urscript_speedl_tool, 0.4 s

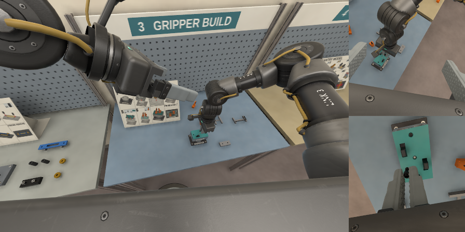R 165 601 337, 0 100 0, -24 0 97, 8. L -1 161 212, 72 59 36, 52 -12 -85, 110. Base. Camera 1610, 0 80 59, 100 0 0

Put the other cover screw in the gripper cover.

speedl(in_tool([0.063, 0.028, 0.007, 0.00, 0.00, -0.72]), a=5) # right
rq_move(255) # right
speedl(in_tool([0.000, 0.000, 0.000, 0.00, 0.00, 0.00]), a=5) # left
rq_move(0) # left
set_base([0.000, 0.000, 0.000])
